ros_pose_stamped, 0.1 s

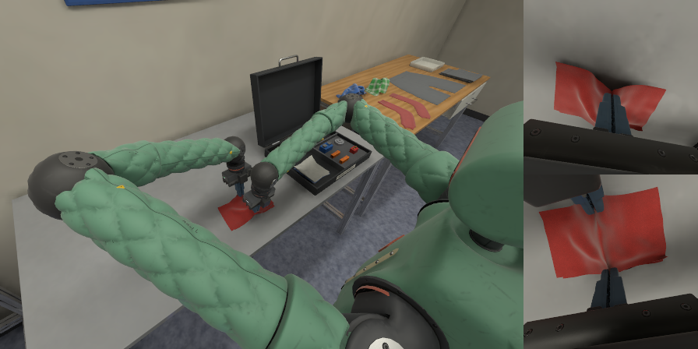R 576 47 54, 17 0 -98, 0 -100 0, 2. L 678 47 55, -17 0 -99, 0 -100 0, 2. Base. Camera 144 409 772, 54 -48 -69, -64 -77 4
right_pose: {position: {x: 0.5757, y: 0.0474, z: 0.0535}, orientation: {x: 0.996, y: 0.000, z: 0.087, w: 0.001}}
right_gripper: {position: 0.0018}
left_pose: {position: {x: 0.6779, y: 0.0471, z: 0.0548}, orientation: {x: -0.996, y: -0.002, z: 0.086, w: 0.000}}
left_gripper: {position: 0.0019}
base: {forward: 0.0000, left: 0.0000, turn_left: 0.000}

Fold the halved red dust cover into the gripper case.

right_pose: {position: {x: 0.5758, y: 0.0478, z: 0.0612}, orientation: {x: 0.996, y: 0.000, z: 0.087, w: 0.001}}
right_gripper: {position: 0.0001}
left_pose: {position: {x: 0.6780, y: 0.0476, z: 0.0623}, orientation: {x: -0.996, y: -0.003, z: 0.086, w: 0.000}}
left_gripper: {position: 0.0000}
